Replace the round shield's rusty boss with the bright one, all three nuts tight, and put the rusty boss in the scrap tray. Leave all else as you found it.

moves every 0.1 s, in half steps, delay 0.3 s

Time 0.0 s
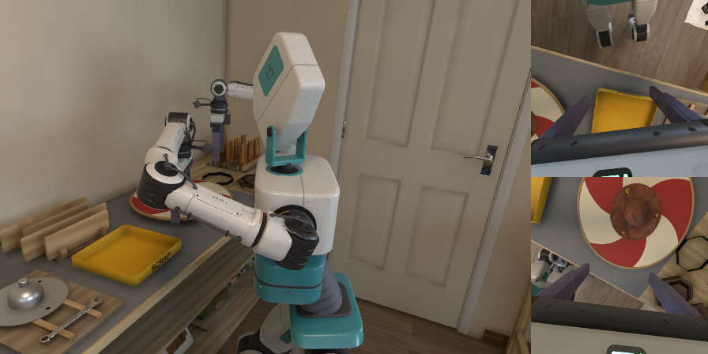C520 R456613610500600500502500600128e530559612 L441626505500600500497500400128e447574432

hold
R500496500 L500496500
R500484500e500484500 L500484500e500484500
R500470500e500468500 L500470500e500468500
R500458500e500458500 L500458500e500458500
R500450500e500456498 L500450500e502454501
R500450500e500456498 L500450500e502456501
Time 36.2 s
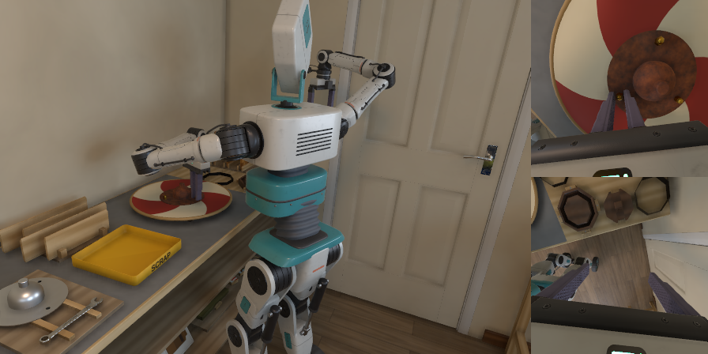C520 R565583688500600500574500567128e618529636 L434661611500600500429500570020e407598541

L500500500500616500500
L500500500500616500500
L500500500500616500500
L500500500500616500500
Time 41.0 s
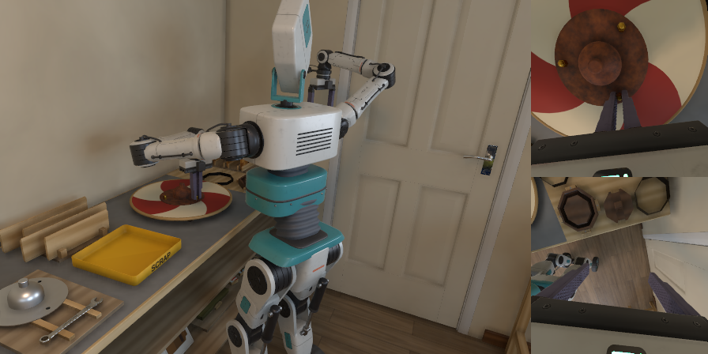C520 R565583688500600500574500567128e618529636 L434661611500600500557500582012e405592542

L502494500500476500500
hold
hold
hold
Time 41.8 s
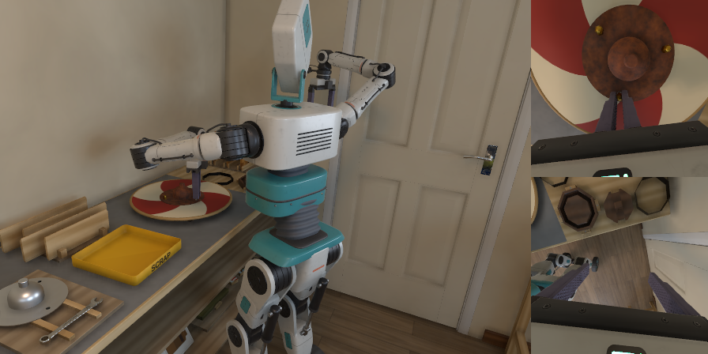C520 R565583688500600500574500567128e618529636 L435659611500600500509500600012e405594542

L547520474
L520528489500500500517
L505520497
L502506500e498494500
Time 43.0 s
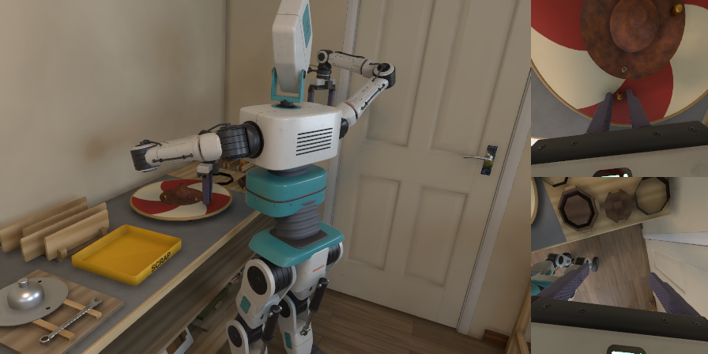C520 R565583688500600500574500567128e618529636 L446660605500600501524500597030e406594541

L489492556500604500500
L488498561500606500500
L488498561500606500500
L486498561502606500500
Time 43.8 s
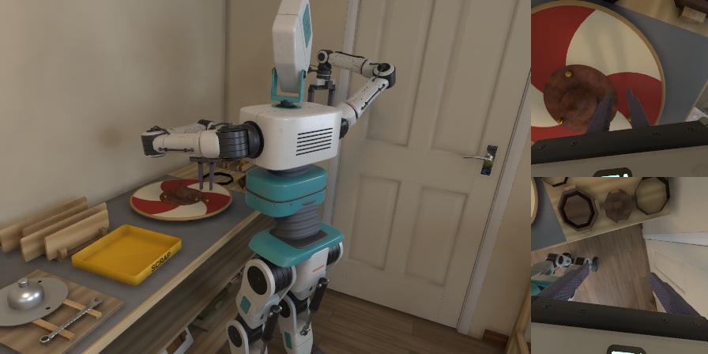C520 R565583688500600500574500567128e618529636 L441655626500600500598500480030e411586558

L458500531502606500500
L447502521500606500500
L442502516500606502500
L442502514500604502500
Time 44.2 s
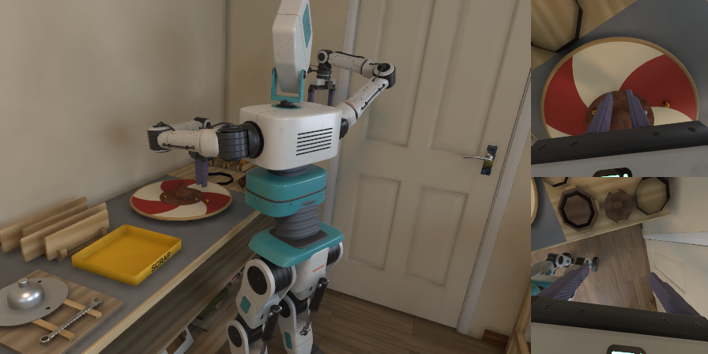C520 R565583688500600500574500567128e618529636 L435655634500600500562500422030e413585562

L443502512500600500500
L455500509500578500500
L468500505500554500500
L484500504500528502500
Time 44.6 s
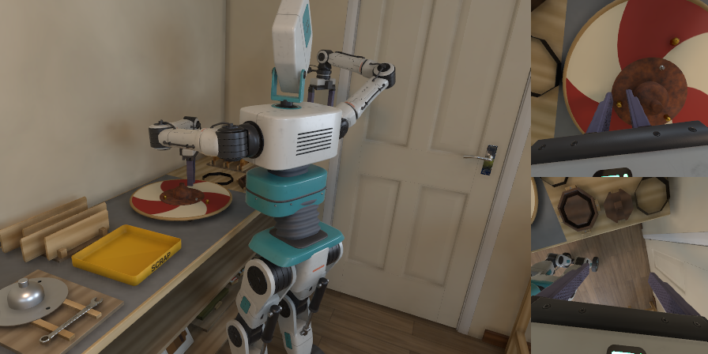C520 R565583688500600500574500567128e618529636 L422656637500600500489500401030e414583563

hold
hold
L500500498500500500500
hold
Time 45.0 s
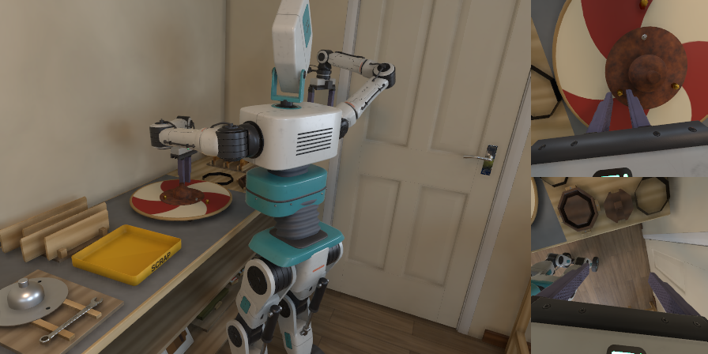C520 R565583688500600500574500567128e618529636 L416656639500600500456500410030e414582564

L500502500
L500514500
L500526500500502500500
L500530500
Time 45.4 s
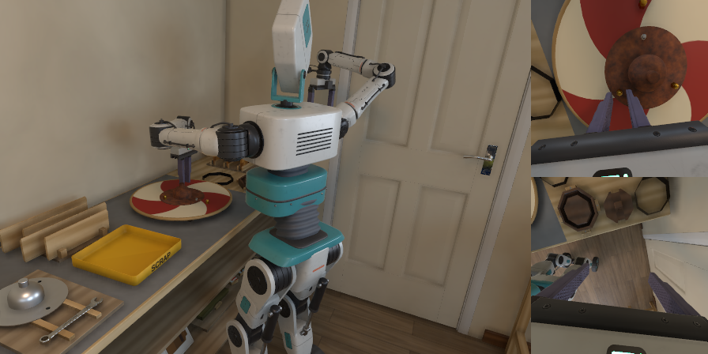C520 R565583688500600500574500567128e618529636 L416656638500600500456500410030e414582564

L498526500
L500516498
hold
L500500500
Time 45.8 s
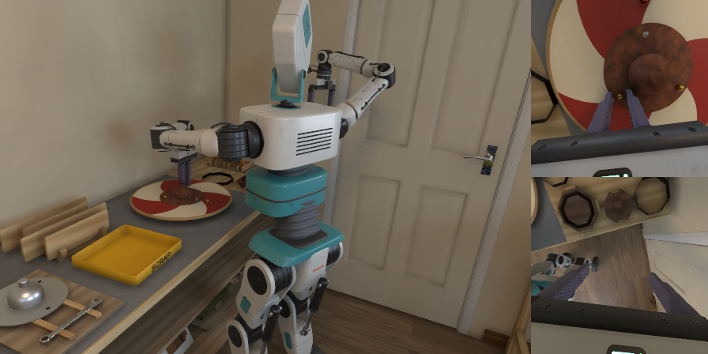C520 R565583688500600500574500567128e618529636 L416662638500600500455500411030e415585564

L500500502500500500470
hold
L500500500
hold
hold
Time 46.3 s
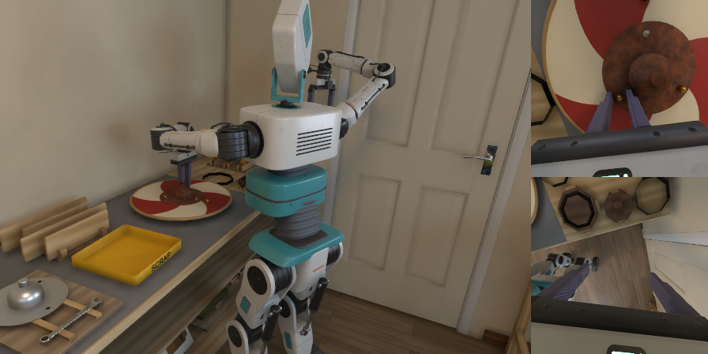C520 R565583688500600500574500567128e618529636 L416662638500600500455500411030e415585564

hold
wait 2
L500500500500452500500
L500500500502404500500
L500500500502386500500
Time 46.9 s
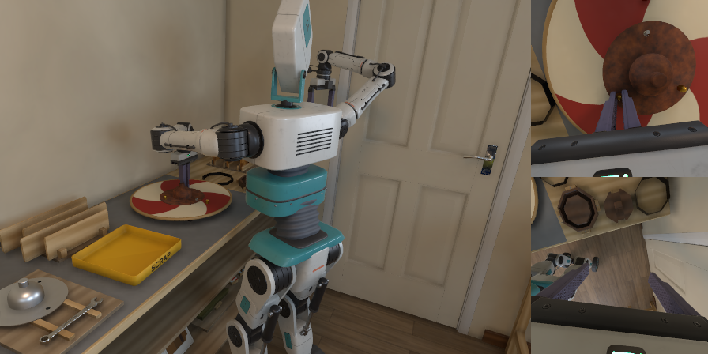C520 R565583688500600500574500567128e618529636 L416662638500600500455500411012e415585564

L500498500500384500500
L500498500500384500500
L500498500502384500500
L500498500502384500500
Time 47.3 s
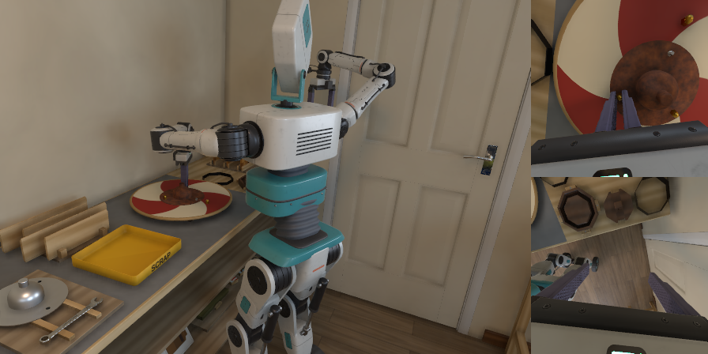C520 R565583688500600500574500567128e618529636 L416662638500600500521500402012e415586564

L500498500500384500500
L500498500500384500500
L500498500502384500500
L500498500502384500500
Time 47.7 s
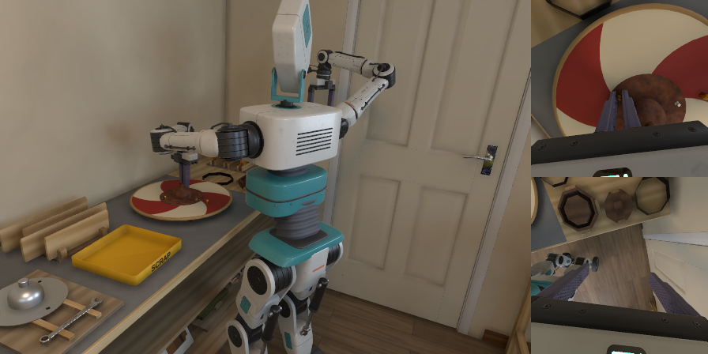C520 R565583688500600500574500567128e618529636 L416662638500600500588500453012e415587564

L500498500500384500500
L500498500500384500500
L500498500500384500500
L500498500500384500500
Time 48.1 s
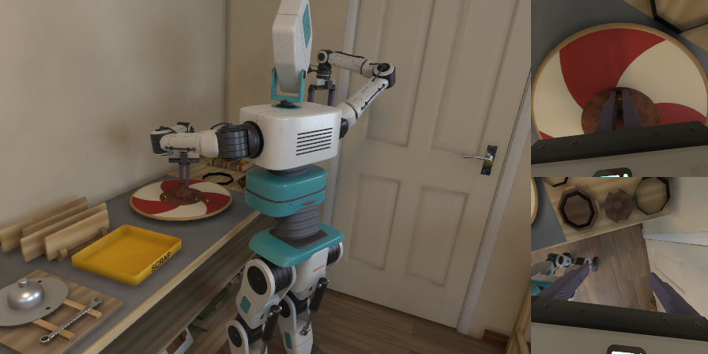C520 R565583689500600500574500567128e618529636 L416662638500600500596500527012e415588563

L500498500500384500500
L500498500500384500500
L500498500500384500500
L500498500500384500500
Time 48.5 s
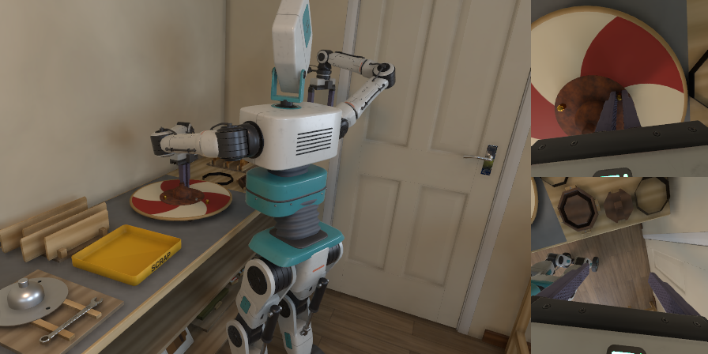C520 R565583688500600500574500567128e618529636 L416662638500600500531500595012e416590564

L500498500500384500500
L500498500500386500500
L500498500500394500510
L500498500500432500508
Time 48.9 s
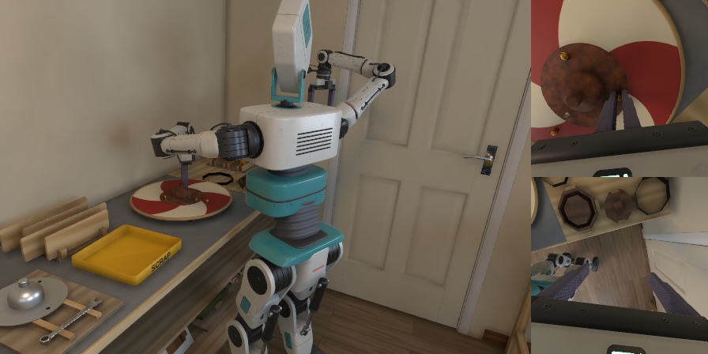C520 R565583688500600500574500567128e618529636 L416662638500600500447500585012e416591564

hold
L500500500500496500500
hold
hold
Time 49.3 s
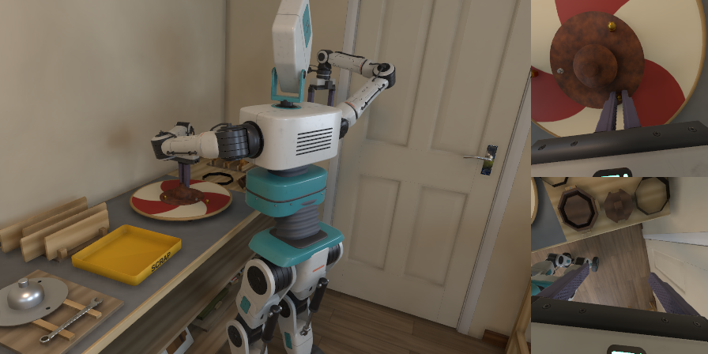C520 R565583688500600500574500567128e618529636 L416662638500600500407500538012e416592563

hold
hold
L500500500500548500500
L500500500500598500500
L500500500500614500500
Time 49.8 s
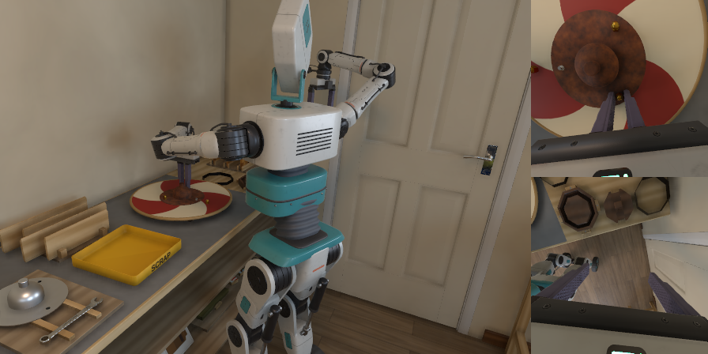C520 R565583688500600500574500567128e618529636 L416662638500600500407500537020e416592563

L500500500500616500500
L500500498500616500500
L500500500500616500500
L500500500500616500500
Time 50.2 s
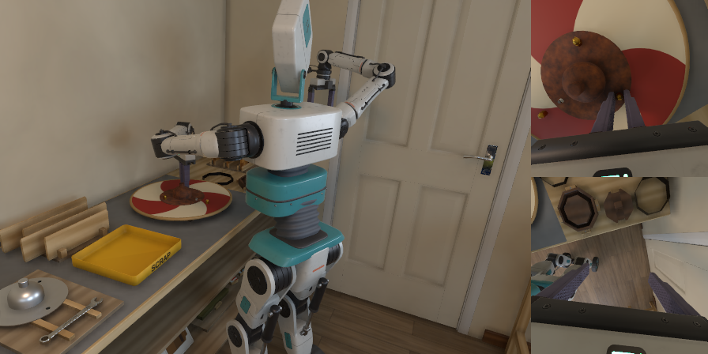C520 R565583688500600500574500567128e618529636 L416662638500600500461500592020e416590564

L500500500500616500500
L500498500502616500500
L500500500500616500500
L500500500500616500500
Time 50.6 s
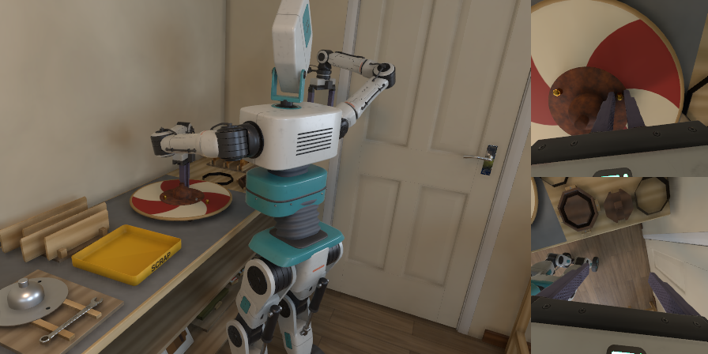C520 R565583688500600500574500567128e618529636 L416662638500600499536501593020e416589564

L500500502500616500500
L500500500500616500500
L500500500500616500500
L500500500500616500500
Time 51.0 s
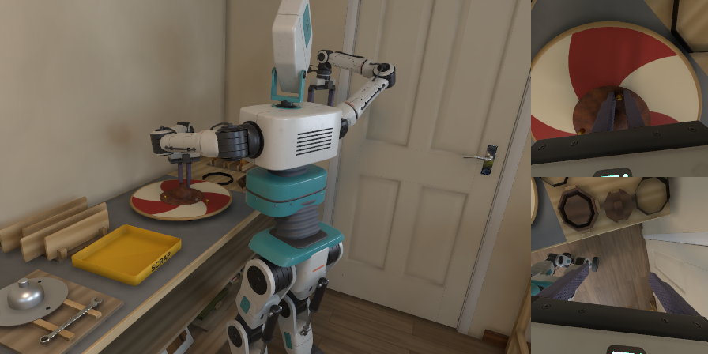C520 R565583688500600500574500567128e618529636 L416662638500600500598500522020e415588564

L500500500500616500500
L500500500500616500500
L500500500500616500500
L500500500500616500500
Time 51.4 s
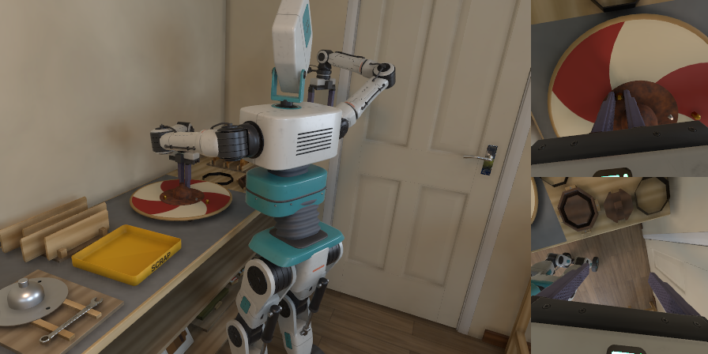C520 R565583688500600500574500567128e618529636 L416662638500600500580500439020e415586564

L500500500500616500500
L500500500500614500500
L500500500500614500500
L498500500500616500500
